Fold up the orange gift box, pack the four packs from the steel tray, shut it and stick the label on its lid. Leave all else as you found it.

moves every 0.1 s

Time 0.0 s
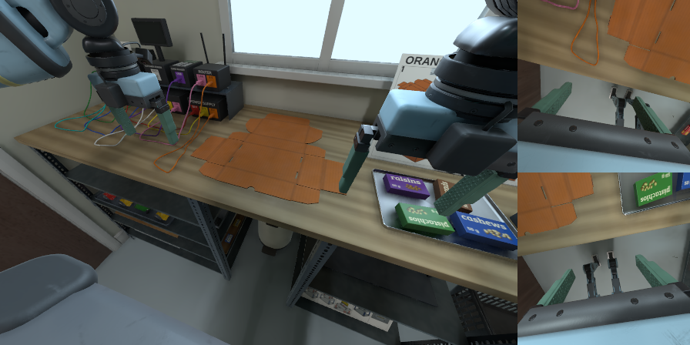C544 R544548287500600501595500469110e608508247 L436555336499600500595501469110e378520292 E518544

hold
R500497500e500505504 L500497500e500504502
R500491500e500511510 L500491499e501507506
R500483500e499511512 L500484500e503505507
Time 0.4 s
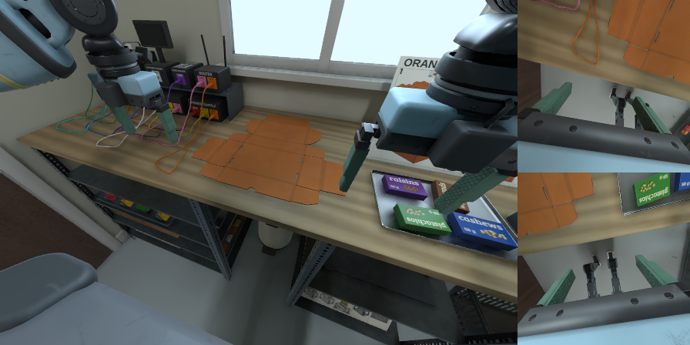C544 R544548288500600501595500469110e608513249 L437554336499600500595501469110e378525294 E518544

R500477500501500500500e497507512 L500477500e505502508
R500474499e495501510 L500473500e506498508
R500475500e495495507 L500475500e505493505
R500480500e496493505 L500481500501500500500e503490502
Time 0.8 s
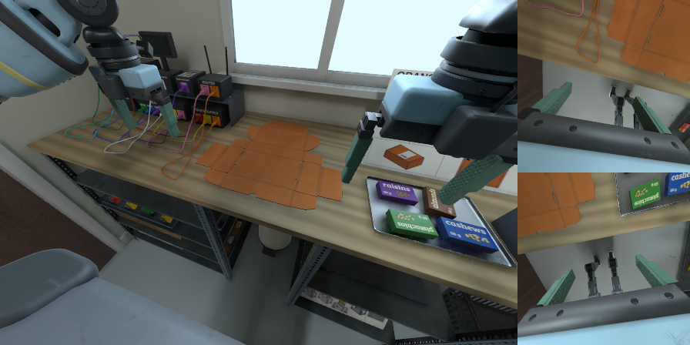C544 R545545290501600502595500469110e607521255 L437552338499600500595501469110e381531298 E518544

R500480500e496491504 L500480500e502485500
R500478500e495490503 L501478500e501479500
R500478500e495489503 L501478500e502478499
R500482500e497487500 L500482500499500500500e501479498
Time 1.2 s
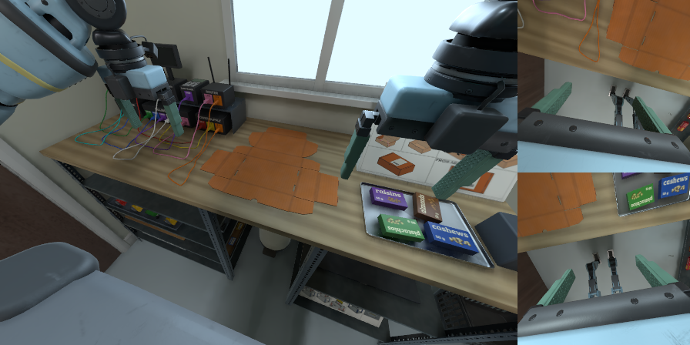C544 R546546293501600502595500469110e606528260 L438553342499600501595501469110e383534301 E518544

R501489501e499488498 L500489500e500482498
R500498501499500500500e500496499 L500498501
hold
hold
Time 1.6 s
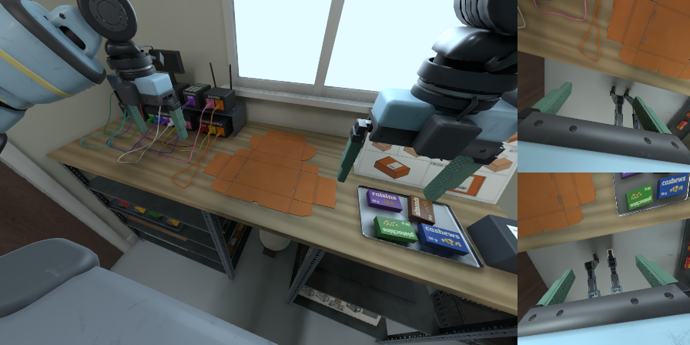C544 R546550294500600500595500469110e606530261 L439557343499600500595501469110e383534302 E518544

L500498499500500500500
L500498499
hold
B503504499
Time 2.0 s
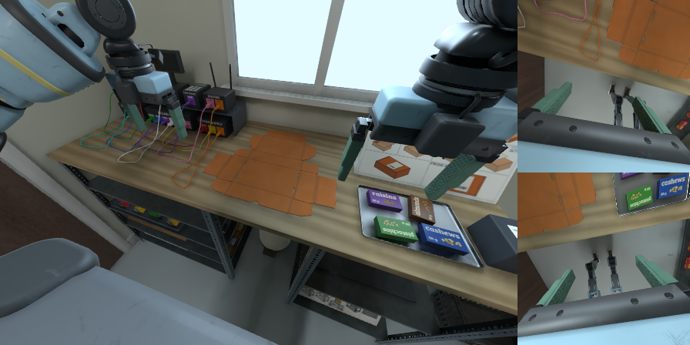C544 R546549294501600501595500469110e606529261 L439556343499600500595501469110e383534302 E518544

B509510498
B515516497
B520522496
B524526494
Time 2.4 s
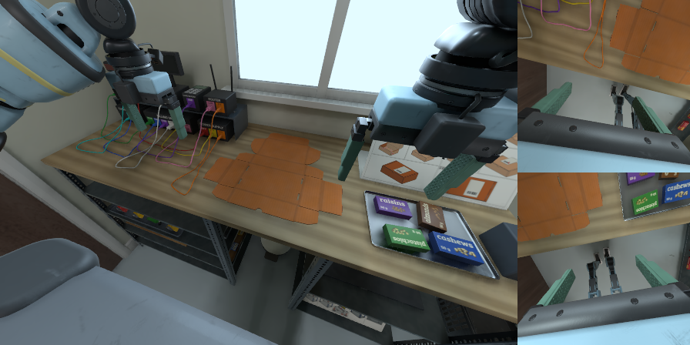C544 R546549294501600501595500469110e607529260 L439556343499600500595501469110e384534300 E518544

B527530493
B530533493
B532535493
B532535493
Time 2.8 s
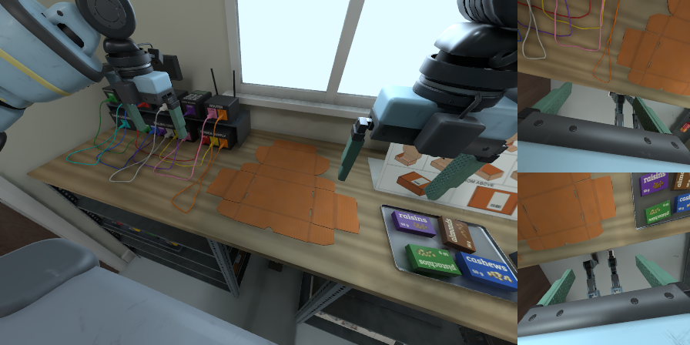C544 R546549294501600501595500469110e608529259 L439556343499600500595501469110e384534300 E518544

B531534493
B529532493
B526529494
B523525494
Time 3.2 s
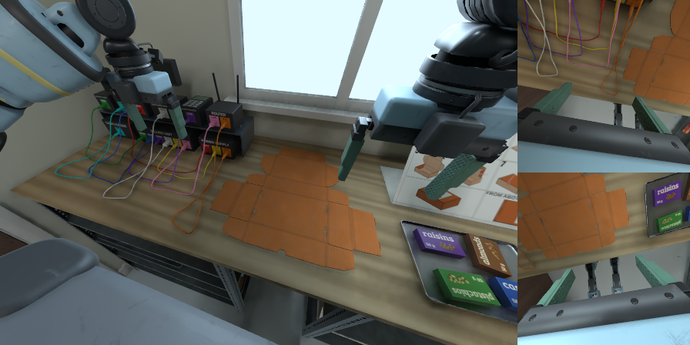C544 R546549294501600501595500469110e607529259 L439556343499600500595501469110e384534300 E518544

B518519496
B513514497
B507508498
R501499498
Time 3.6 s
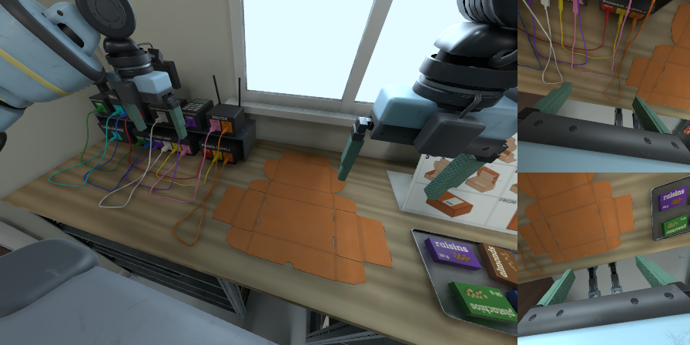C544 R546549294501600501595499469110e606529261 L439556343499600500595501469110e383534302 E518544

hold
hold
hold
hold
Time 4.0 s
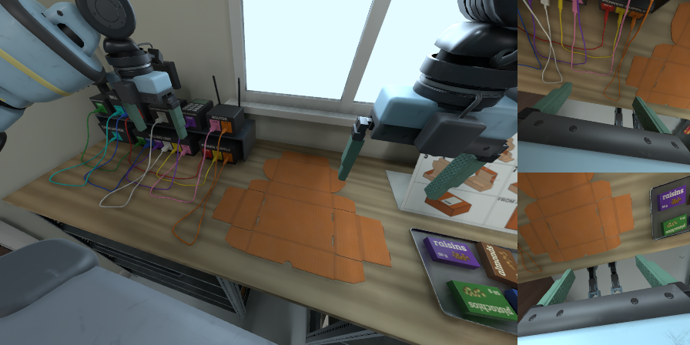C544 R546549294501600501595500469110e606529261 L439556343499600500595501469110e383534302 E518544

hold
hold
hold
E493502
E471508
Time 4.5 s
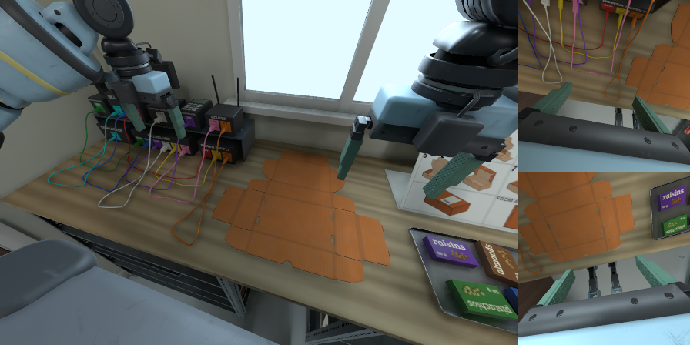C544 R545549295501600501595500470110e606529263 L437556342499600500595501470110e382534301 E517544

E439516
E408524
E391528
E394527
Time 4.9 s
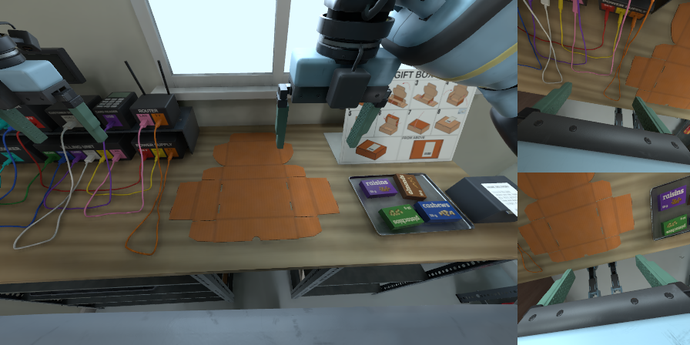C550 R518547309500600501600500507110e586527301 L400554313499600500600501507110e364532254 E495550

E416522
E449513
hold
hold
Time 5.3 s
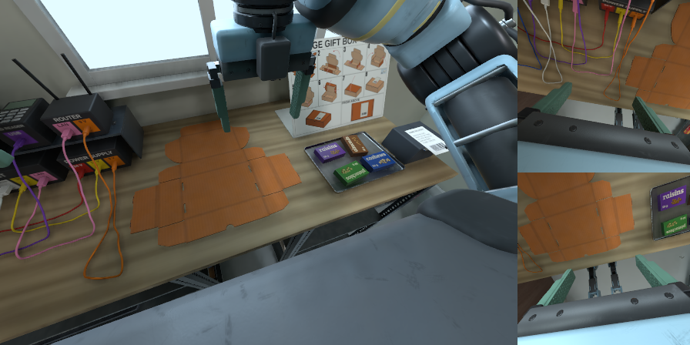C553 R500546312500600501596500530110e568526320 L384553290499600500596501529110e362531224 E482553

hold
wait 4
R500501499499500500500
R499502497498500501500
R497504494496501502500
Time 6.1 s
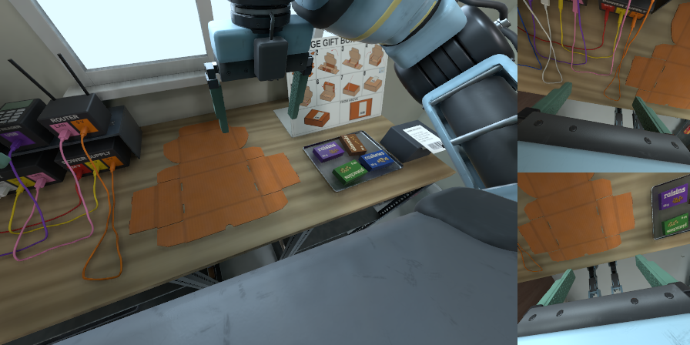C553 R499546312500600500595501530110e567527321 L383553289499600500595501530110e362531223 E482553

R496506491494501503500e504503500
R495507487491502504500e505503500
R495508484489503504500e505508501
R494510481486503504500e505510501
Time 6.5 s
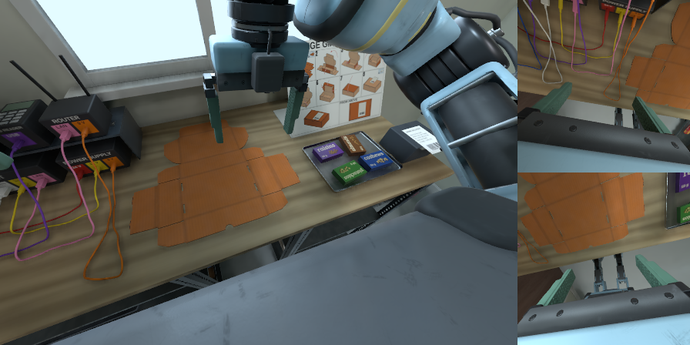C553 R497550307494599487596509527110e569529321 L383553289499600499595501530110e362531223 E482553

R492506478485504505500e506510501
R492505475482505506500e506512501
R492505472479506506500e508515501
R491498470478508506500e509512500
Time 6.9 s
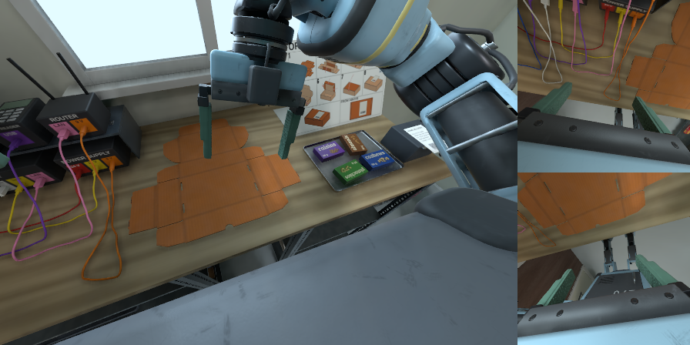C553 R493552296484591463596523516110e572533321 L383552289499600500595501530110e362531223 E482553

R490496469476509505500e509511499
R488491469473510504500e509512499
R487484469470511503500e510512499
R487479471469513502500e510514499
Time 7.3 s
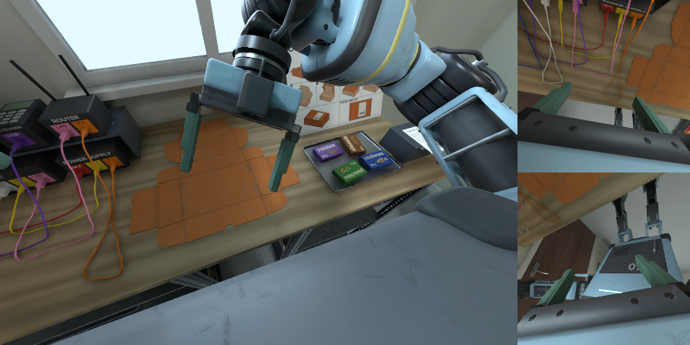C553 R488549282471570434595530490110e576539321 L383553289499600500595501530110e362531223 E482553

R486471474467514501500e509514499
R485466478466514499500e507513499
R484461485464515497500e508511498
R483457492463515496500e507509498
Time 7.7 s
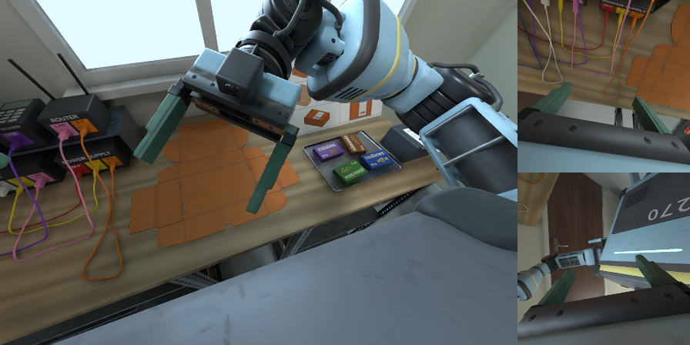C553 R481534273454531417589516457110e579544320 L383553289499600500595501530110e362531223 E482553

R483456499462515494500e505509499
R482455506461514492500e504508499
R481455513459514490500e503506499
R480459519459513488500e503504499
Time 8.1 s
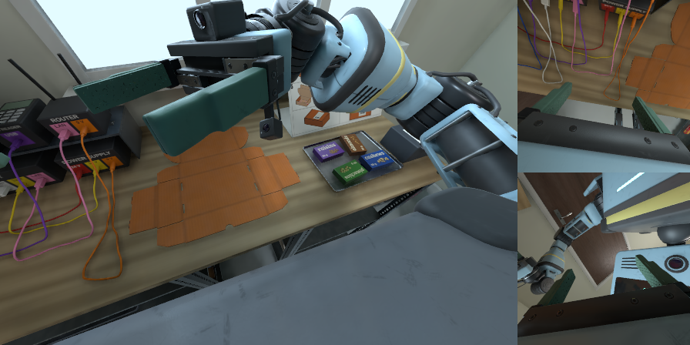C553 R474514275437489423577475441110e581546320 L383552289499600500595501530110e362531223 E482553

R480467526458512486500e502505499
R480472531458511485500e501504499
R480482535457511483500e501505499
R480492536457510482500e501504500
